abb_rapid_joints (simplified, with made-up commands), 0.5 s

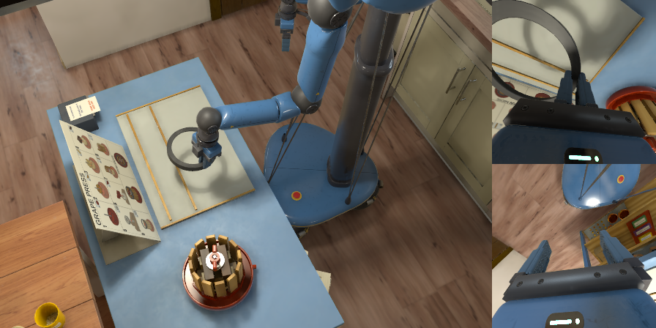R joints 0 -43 132 0 -89 0, 176 -215 909, 0 0 -100, 0 100 0, 94. L joints 24 -1 105 0 -96 19, 428 374 926, 13 7 -99, -69 72 -4, 13. Torso joints 802. Base. Camera 206 1213 2355, 5 -51 -86, -100 -7 -2
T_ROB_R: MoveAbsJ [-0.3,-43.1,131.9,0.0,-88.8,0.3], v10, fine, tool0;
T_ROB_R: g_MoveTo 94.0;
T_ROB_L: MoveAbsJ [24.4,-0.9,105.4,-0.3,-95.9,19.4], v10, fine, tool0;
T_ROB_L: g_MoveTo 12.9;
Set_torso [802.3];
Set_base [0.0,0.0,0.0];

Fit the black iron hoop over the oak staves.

T_ROB_R: MoveAbsJ [-0.4,-43.1,131.9,0.0,-88.8,0.4], v10, fine, tool0;
T_ROB_L: MoveAbsJ [44.3,5.3,108.8,-1.1,-103.6,9.4], v400, fine, tool0;
T_ROB_L: g_MoveTo 8.5;
